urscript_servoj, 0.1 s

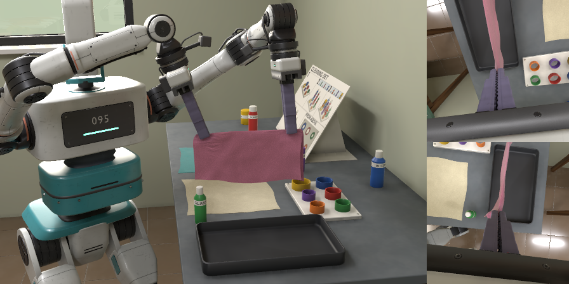R joints 125 -1 -85 67 -64 87 14, 445 132 286, 17 30 -94, 86 -51 0, 3. L joints 134 37 -114 63 -65 100 -98, 551 312 286, 18 -1 -98, -84 51 -16, 2. Torso joints 214. Base. Camera 1430 -513 654, -78 54 -32, 57 82 -2
servoj([2.1754, -0.0230, -1.4883, 1.1613, -1.1101, 1.5101, 0.2412]) # right
rq_move(250) # right
servoj([2.3388, 0.6431, -1.9856, 1.1073, -1.1338, 1.7409, -1.7057]) # left
rq_move(251) # left
set_torso([0.214])
set_base([0.000, 0.000, 0.0000])

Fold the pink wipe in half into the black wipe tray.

servoj([2.1781, -0.0176, -1.4865, 1.1712, -1.1097, 1.5087, 0.2461]) # right
rq_move(247) # right
servoj([2.3434, 0.6437, -1.9860, 1.1143, -1.1357, 1.7422, -1.6997]) # left
rq_move(255) # left
set_base([0.027, 0.001, 0.0588])
